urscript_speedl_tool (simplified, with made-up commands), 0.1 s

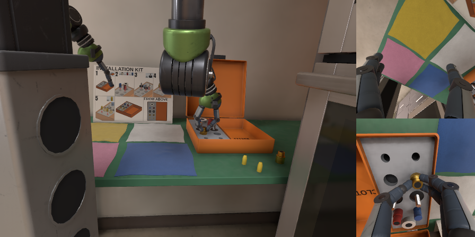R 125 264 812, -10 100 1, -98 -10 -17, 12, tips 0 -13 145, 12 15 146, -12 15 146. L -336 110 828, 0 100 0, 83 0 56, 126, tips 0 75 145, 12 -74 147, -12 -74 147. Base. Camera 343, 1 27 96, 100 -5 0

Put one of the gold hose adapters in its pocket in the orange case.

right: speedl(in_tool([0.000, 0.000, 0.000, 0.00, 0.00, 0.00]), a=5)
right: rq_move(242)
right: set_thumb([0.000, -0.050, 0.020])
right: set_index([0.000, 0.040, 0.020])
right: set_middle([0.000, 0.050, 0.020])
left: speedl(in_tool([0.000, 0.000, 0.000, 0.00, 0.00, 0.00]), a=5)
left: rq_move(0)
left: set_thumb([0.000, 0.000, 0.000])
left: set_index([0.000, 0.000, 0.000])
left: set_middle([0.000, 0.000, 0.000])
set_base([0.000, 0.000, 0.00])
